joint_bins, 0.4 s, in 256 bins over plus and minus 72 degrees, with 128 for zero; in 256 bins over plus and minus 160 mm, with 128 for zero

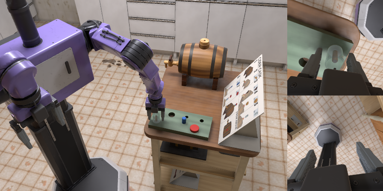R joints 150 51 63 115 -10 -117 97, 381 -186 535, 0 0 -100, 0 -100 0, 94. L joints 102 -9 -26 121 -69 37 -8, 290 368 57, 0 0 -100, -83 -55 0, 58. Torso joints 828. Base. Camera 934 -327 1098, -53 51 -68, 74 67 -7

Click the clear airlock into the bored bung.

128 128 128 128 128 128 128 255 128 129 128 127 127 128 128 0 128 128 128 128
